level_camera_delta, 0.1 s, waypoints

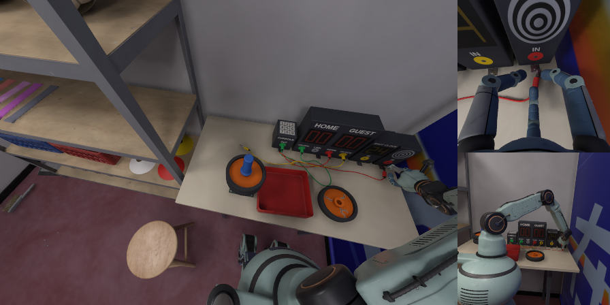R 790 671 300, 25 65 71, 73 36 -58, 29, tips 0 -22 147, 19 11 147, -19 11 147. Base. Camera 1506, 0 86 52, 100 0 0

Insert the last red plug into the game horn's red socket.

R495500491490487484499t500500500i500500500m500500500 B500500500
